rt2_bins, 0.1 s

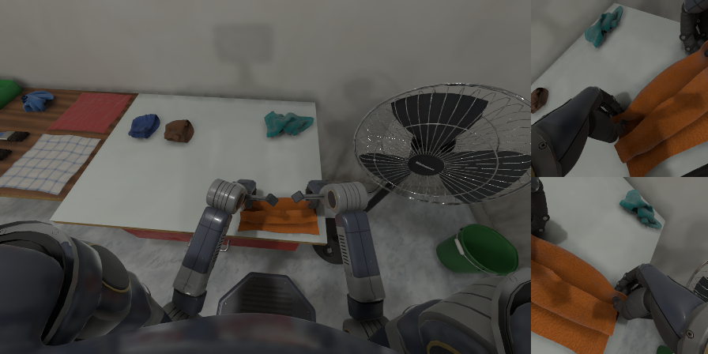R 403 -122 816, -13 4 -99, 99 12 -12, 5, tips 16 40 121, 21 61 125, 4 61 124, -13 57 122, -28 59 109. L 386 82 817, -12 -5 -99, -99 6 12, 7, tips 17 -40 121, 20 -63 125, 4 -63 125, -12 -59 122, -28 -61 109. Base. Head 5 57. Camera 101 6 1431, 54 5 -84, 9 -100 0

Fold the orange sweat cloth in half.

0 127 128 128 128 128 128 255 128 129 127 128 128 128 128 128 128 128 127 128 128 128 128 127 128 128 128 128 128 255 128 128 128 128 128 128 128 129 127 128 128 128 128 128 128 128 128 128 128 128
